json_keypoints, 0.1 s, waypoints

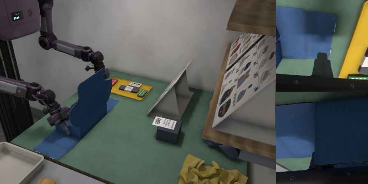R 425 -121 25, 54 -2 -84, 3 100 0, 3. L 427 259 89, 23 5 -97, 3 100 6, 0. Base. Camera 1091 -860 823, -32 80 -50, 92 39 4
{"right": {"points": [360.1, -118.6, 125.6, 424.9, -131.9, 24.8, 425.7, -109.4, 24.9]}, "left": {"points": [399.1, 253.8, 205.5, 427.4, 269.4, 89.5, 426.8, 249.4, 88.4]}, "base": [0.0, 0.0, 0.000]}

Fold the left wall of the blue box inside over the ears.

{"right": {"points": [358.1, -119.9, 118.2, 423.8, -131.9, 17.9, 424.4, -111.7, 17.9]}, "left": {"points": [400.8, 299.3, 150.3, 430.1, 318.5, 35.1, 429.5, 297.4, 33.3]}, "base": [-0.4, 0.5, 0.000]}
